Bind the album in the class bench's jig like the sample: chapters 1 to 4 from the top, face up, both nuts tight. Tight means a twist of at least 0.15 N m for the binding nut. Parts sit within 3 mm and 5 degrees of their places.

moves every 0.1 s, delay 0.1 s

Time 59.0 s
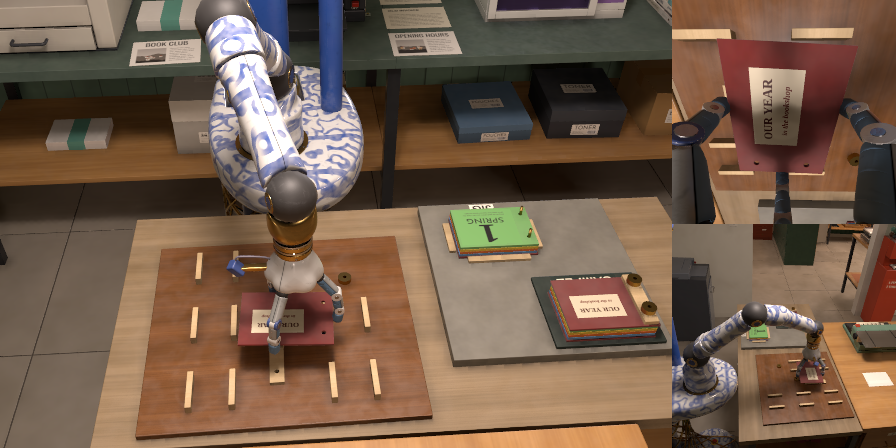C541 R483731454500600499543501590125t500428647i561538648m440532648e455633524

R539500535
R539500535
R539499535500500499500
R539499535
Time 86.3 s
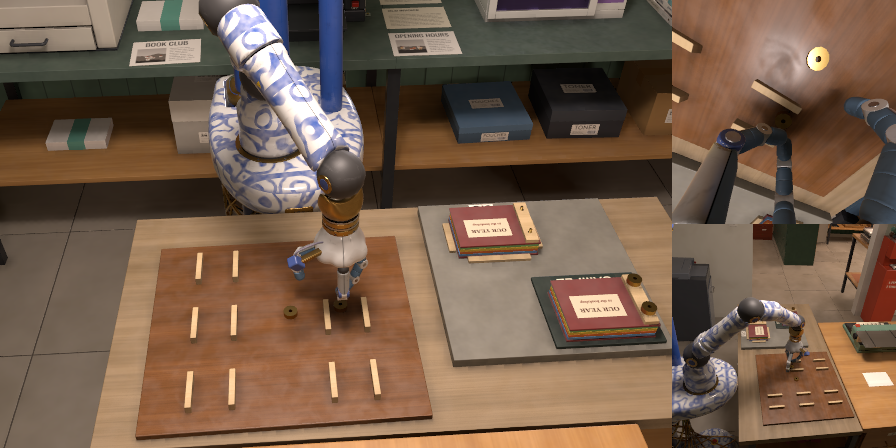C541 R501735473500600500488500599046t500495637i566538639m491506643e456630527

R506503490500528500500t500497505i505503500
R504505492500530500500t500496505i505503499
R502507495499531500500t500495505i505503499
R502509497499531500500t500495504i505503499
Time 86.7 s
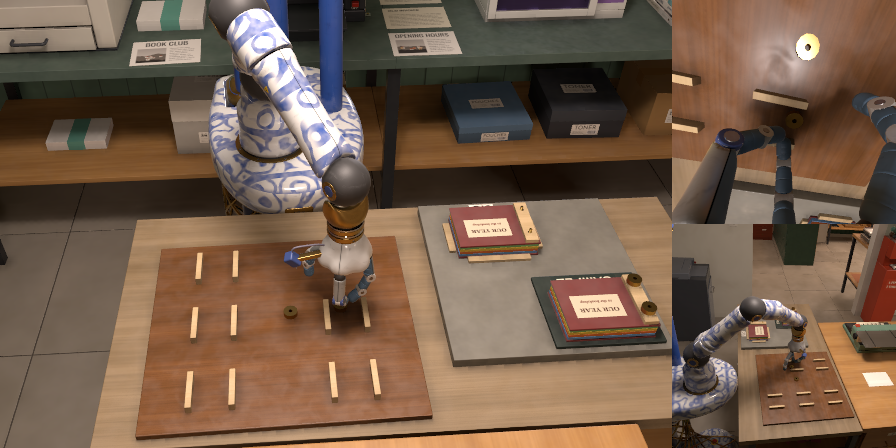C541 R503736469500600500527500596055t500492642i574543638m488506646e460631525

R501510499499530500500t500496503i505503499
R500511500500526500500i505503499
R499509502500516500500i505503498
R499507504500507500500i505503497
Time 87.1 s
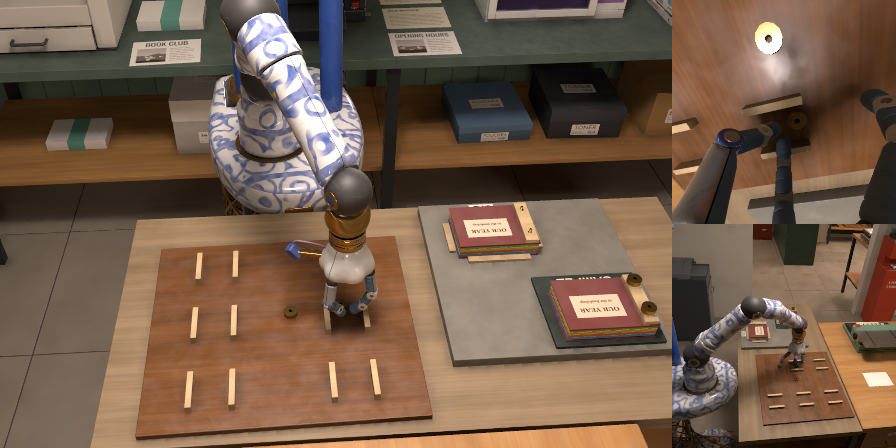C541 R504741469500600500566500575064t500487646i581547637m488506647e465632524

R498504508i505503497
R497501510i505503498
R497500511
R498500510i505503497
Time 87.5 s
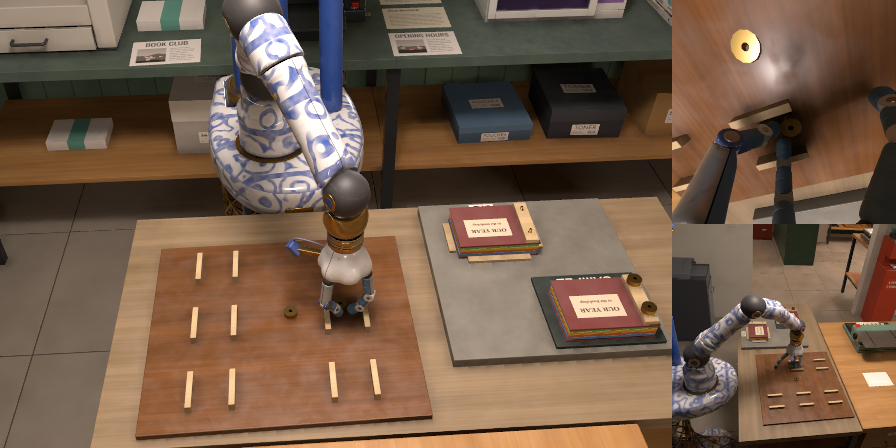C541 R503743471500600500571500571068t500487646i586550635m488506647e465631525

R499499506i505503496
Ri505503496
Ri505503497
R500500500i505503496
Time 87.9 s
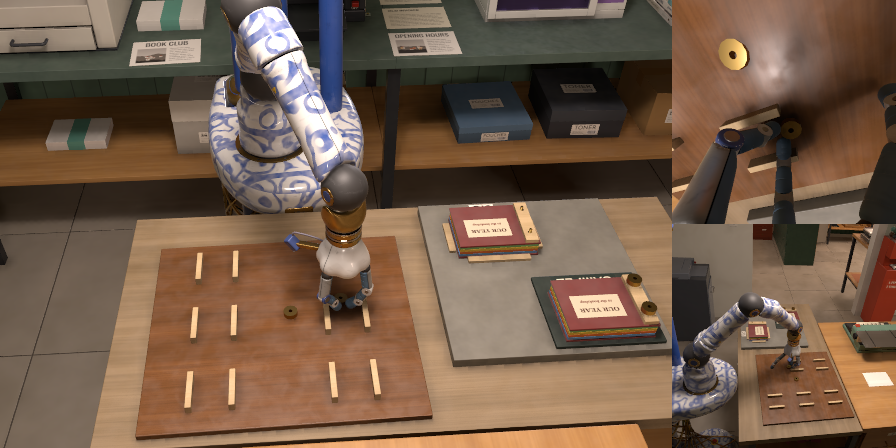C541 R502743474500600500571500571072t500487646i591552632m488506647e465630527

Ri504503496
Rt500488500i478487515m494504494
R499493500t500478494i468481518m487508486
R499488501500498500500t500484489i469482515
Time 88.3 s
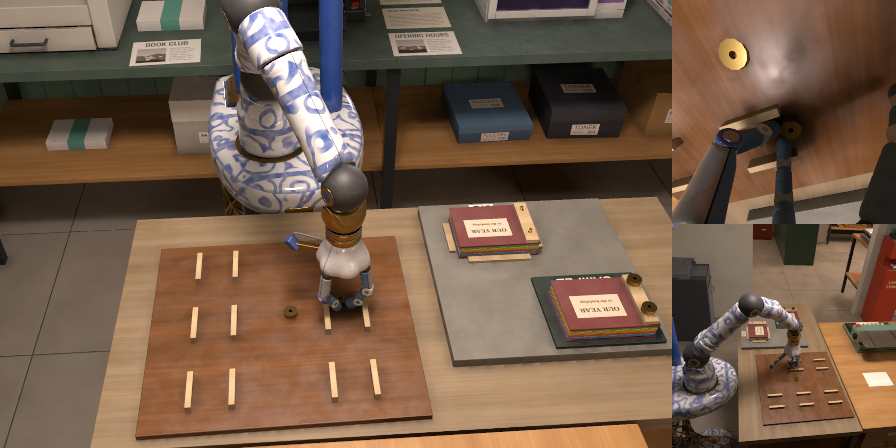C541 R502743474500600500571500571075t500484647i592553632m488507645e465630527

R498489501500488500500t500491488i479488506m491505493
R499494500500477500500t500502492i486492502
R500497500500472500500i489494500
R500498500501470500500i490494500
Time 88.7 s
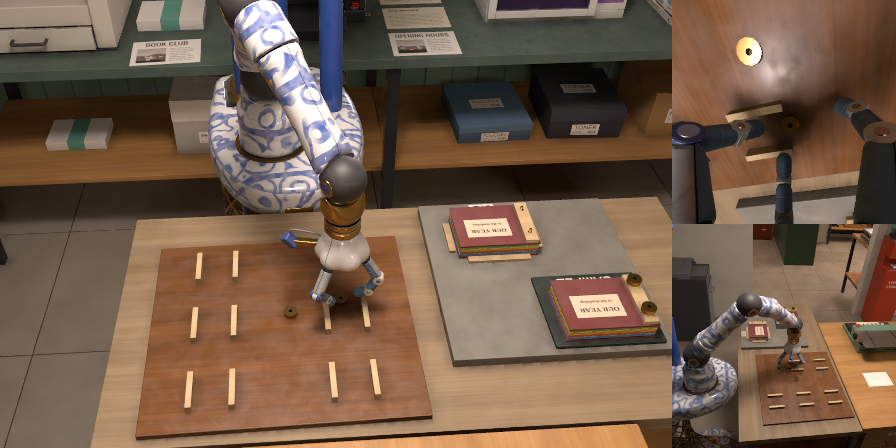C541 R502739474500600500557500582068t500470633i558534647m476514633e462628528

R499498500501470500500i490494500
R500498500500470500500i490494500
R500498501500470500500i490494500
R499497502500473500500t500496501i490494497
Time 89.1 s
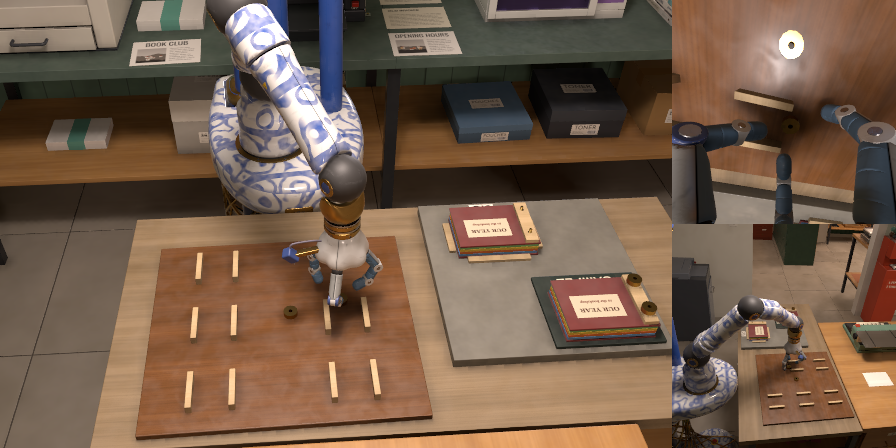C541 R502738474500600500514500599057t500472632i546526647m476514633e459629527

R497494504500484500500t500496500i490494492
R495492506t500498500i489494489
R496494505i489494490
R498498502t500501500i495497494
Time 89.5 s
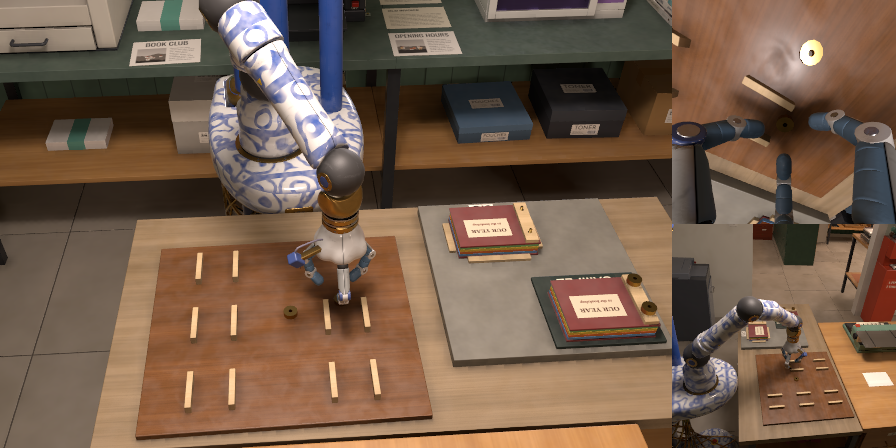C541 R501736476500600500488500599049t500468633i532518639m476514633e456628528

Rt500501500i497498497
Rt500502500i498499499
Rt500503500i498499499
Rt500499501i497498499m502499499
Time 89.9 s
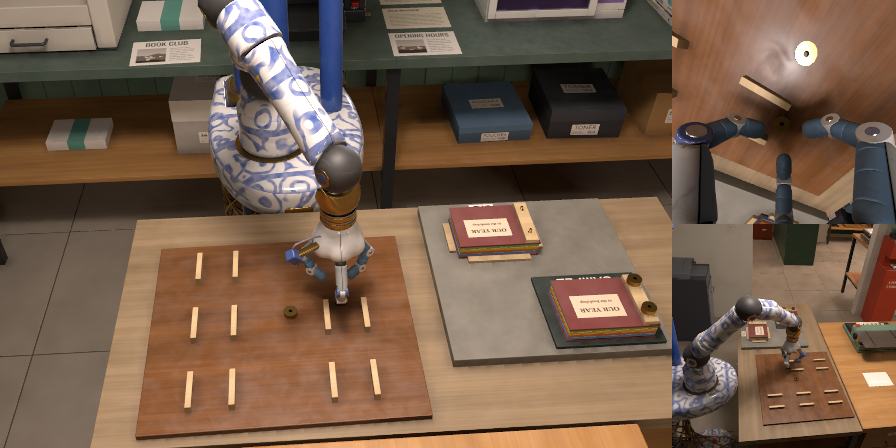C541 R500735477500600500489500599043t500470633i526515633m476514633e455628529

Rt500501500i499499500m500500499
Rm500501500
R500501500m499500500
R502508500
R504517500
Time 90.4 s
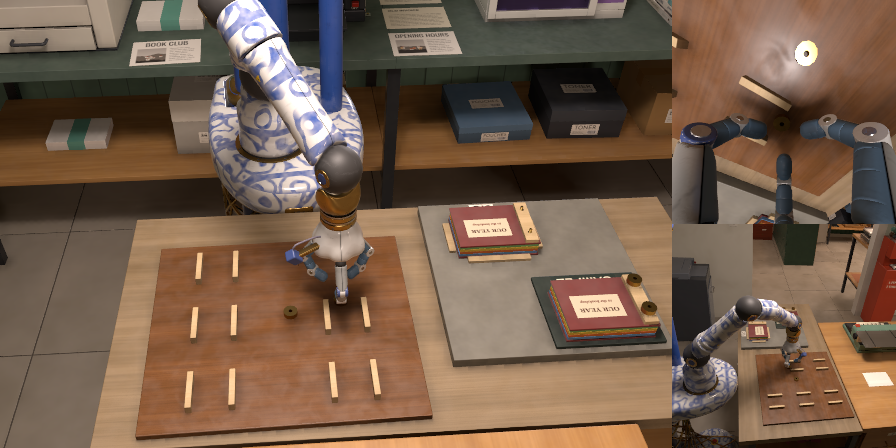C541 R500736476500600500489500599040t500472633i524514633m476514632e455628529

R503522499
R501521499500499500500
R501517500
R500511501
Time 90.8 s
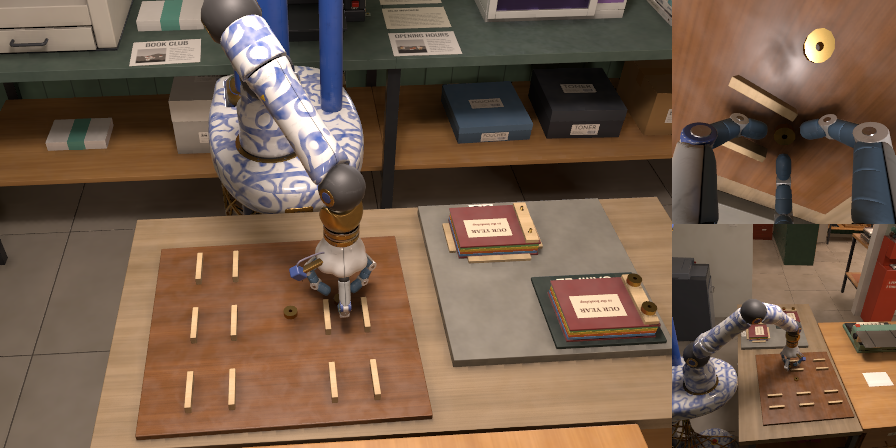C541 R501745476500600501488499599040t500472633i524514633m476514632e457632524

R500506501
R500501500
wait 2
Rt500503500i497499500m502499501
Rt500505500i495498500m504498501
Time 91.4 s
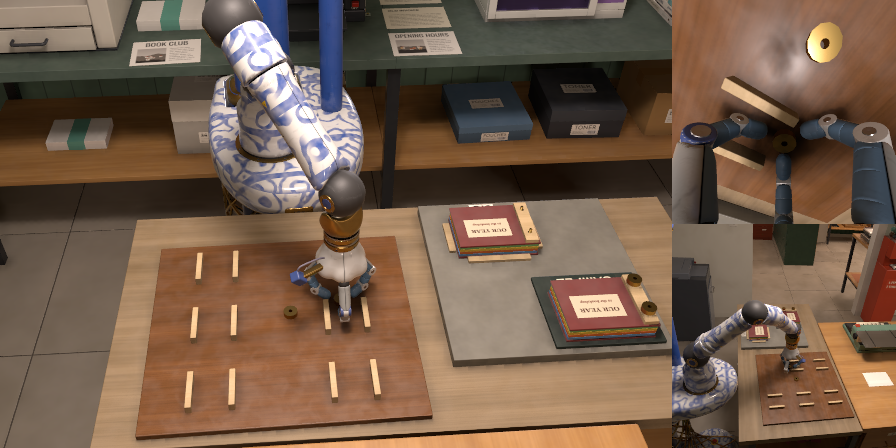C541 R501747476500600500488500599040t500472633i524514633m476514632e457633523

Rt500505500i495497500m504498500
Rt500504500i495497500m505498500
Rt500503500i495497500m505498500
Rt500503500i495497500m505497500
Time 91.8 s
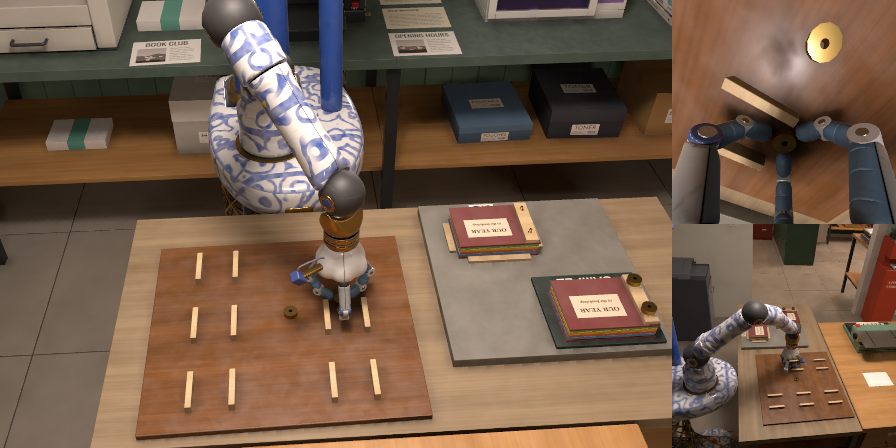C541 R501747476500600500488500599030t500477633i519511633m480512633e457633523

Rt500503500i495497500m505497500
R500500500t500504500i495497500m505497500
Rt500500499i498499499m501499499
Rt500501498i496498497m504498497
